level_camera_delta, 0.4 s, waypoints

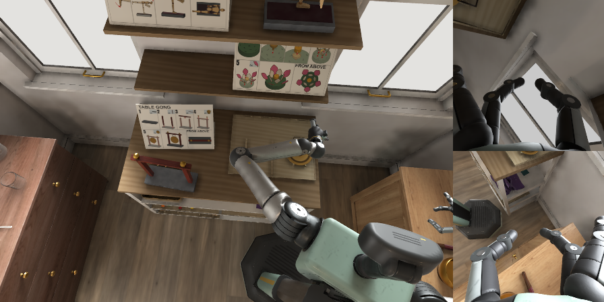R 905 1168 191, -41 78 47, 55 -20 81, 38, tips 0 -29 145, 23 102 129, 0 27 147, -23 100 131. L 465 1215 672, 25 48 84, -51 -67 53, 17, tips 0 21 145, 23 -102 129, 0 -14 147, -23 -102 129. Base. Camera 1479, 0 92 39, 100 0 0

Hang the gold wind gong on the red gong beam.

R500500500500499499501t500500500i500500500m500500500r500503497 L503538518490456475483t500488496i500502502m500517493r500502503 B500500500
